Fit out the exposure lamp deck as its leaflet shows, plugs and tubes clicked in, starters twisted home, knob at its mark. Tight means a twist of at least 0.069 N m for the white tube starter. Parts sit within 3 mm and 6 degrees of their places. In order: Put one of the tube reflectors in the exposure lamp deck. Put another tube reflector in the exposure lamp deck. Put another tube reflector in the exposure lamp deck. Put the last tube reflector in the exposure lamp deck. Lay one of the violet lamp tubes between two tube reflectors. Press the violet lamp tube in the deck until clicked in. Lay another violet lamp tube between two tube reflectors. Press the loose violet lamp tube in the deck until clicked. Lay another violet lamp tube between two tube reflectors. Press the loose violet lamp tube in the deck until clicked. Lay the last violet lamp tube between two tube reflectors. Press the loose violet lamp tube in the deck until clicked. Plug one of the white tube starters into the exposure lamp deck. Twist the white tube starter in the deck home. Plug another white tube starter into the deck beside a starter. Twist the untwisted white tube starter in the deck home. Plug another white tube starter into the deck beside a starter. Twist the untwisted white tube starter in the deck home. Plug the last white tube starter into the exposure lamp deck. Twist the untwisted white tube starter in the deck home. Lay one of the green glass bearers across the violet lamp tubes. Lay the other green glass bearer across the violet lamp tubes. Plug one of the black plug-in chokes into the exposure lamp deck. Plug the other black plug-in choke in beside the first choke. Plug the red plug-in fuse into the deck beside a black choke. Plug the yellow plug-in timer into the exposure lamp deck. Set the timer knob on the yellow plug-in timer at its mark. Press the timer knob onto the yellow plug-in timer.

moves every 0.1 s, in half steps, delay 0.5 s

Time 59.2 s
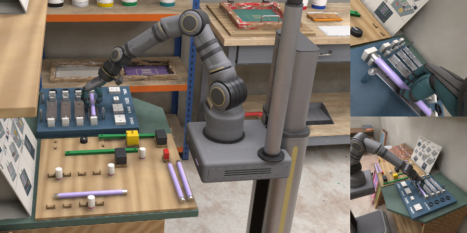C528 R438731703499600503401500484012t513527604i518551605m504552605e527642690

Ri500502500
hold
hold
R498498499t500503500i500496500m500497500
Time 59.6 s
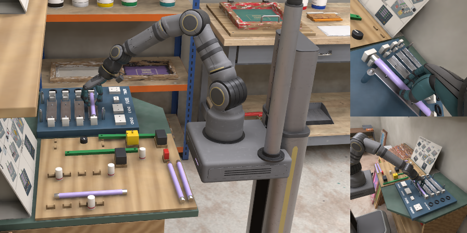C528 R438728703500600500402500482017t513524604i518554606m504555605e528642690

R498496499t500505500i500494500m500495500
Ri500493500m500495500
Rt500505500i500495500m500495500
R500500500t500501500i500498499m500499500
R500502500t501512496i499491496m500496498
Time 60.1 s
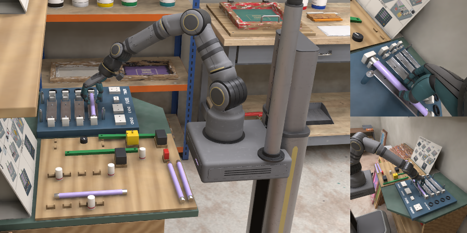C528 R438727703500600500402500482019t513524604i518555606m504555605e528642690

R500506500t500502500i500499500m500498500
R500508500t500508497i500495498m500497499
R500514500t502518492i500488495m500494497
R500518500t504526485i499482490m500491495
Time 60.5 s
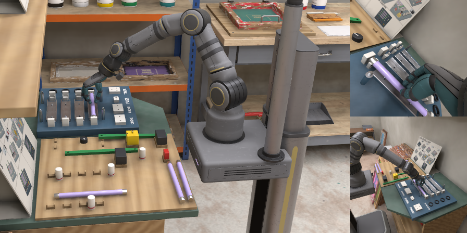C528 R438727703500600500402500482007t513529605i518548606m504549605e528642690

R502526501t503519490i498486493m500494497
R502532501t500491504i499504502m500504503
Rt500489504i500507503
Ri500508503
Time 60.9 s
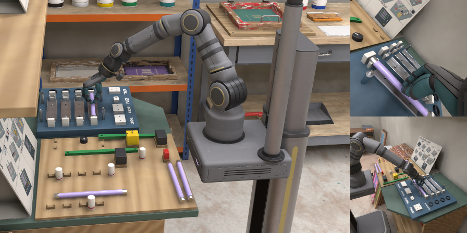C528 R438727703500600500402500482000t513534603i517545605m504547605e528642690

R504522501t500486504i500502500m500504503
R506514502t500484505i500499500m499505504
R506506502t500492503i499494499m500504503
R506500502t501502499i499488496m500500501
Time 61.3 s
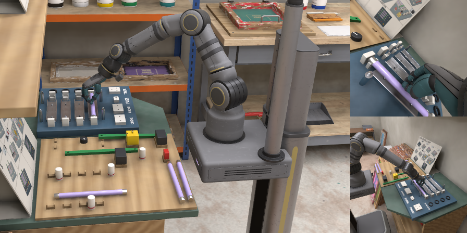C528 R437728703499600500402499482000t511541601i518542603m503544603e528642691

Rt501501500i499490496
R504498501t500496503i499494498m500498499
Rt501495503i499496498m500499499
hold
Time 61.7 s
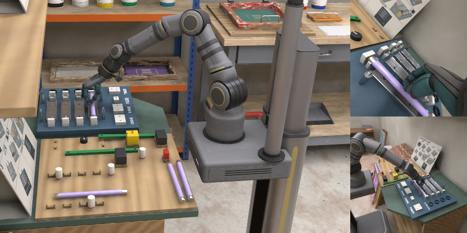C528 R437728703499600501402499482000t513541600i519549606m503546604e528643690

Rm500498499
Rt501498501
Rt501497501i499498499m500499500
R502506501t501492502i500503500m500503500
